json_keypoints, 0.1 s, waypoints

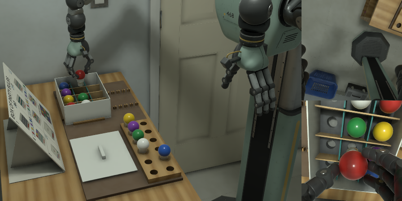R 484 -563 173, 1 0 -100, 100 -2 1, 40, tips 0 -27 145, 23 23 146, 0 31 147, -23 24 146. L 396 295 447, 0 0 -100, 0 -100 0, 126, tips 0 76 145, 23 -74 147, 0 -74 147, -23 -74 147. Base. Camera 1145 987 1014, -47 -72 -51, -84 55 0
{"right": {"points": [482.8, -563.5, 292.9, 453.9, -562.2, 172.7, 513.4, -563.7, 173.1], "thumb": [0.0, -26.7, 144.7], "index": [23.0, 23.1, 145.6], "middle": [0.0, 30.5, 147.0], "ring": [-23.0, 23.8, 145.6]}, "left": {"points": [396.0, 294.2, 566.9, 395.7, 221.7, 446.6, 395.5, 367.8, 447.2], "thumb": [0.0, 75.7, 144.9], "index": [23.0, -74.0, 146.6], "middle": [0.0, -74.0, 146.6], "ring": [-23.0, -74.0, 146.6]}, "base": [0.0, 0.0, 0.000]}

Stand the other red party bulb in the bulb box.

{"right": {"points": [482.7, -572.9, 272.0, 461.5, -571.5, 151.7, 506.3, -574.8, 152.2], "thumb": [0.0, -21.3, 143.5], "index": [23.0, 24.5, 146.5], "middle": [0.0, 22.3, 145.2], "ring": [-23.0, 24.3, 145.3]}, "left": {"points": [395.9, 294.8, 566.8, 395.8, 221.7, 446.8, 395.7, 367.8, 446.8]}}
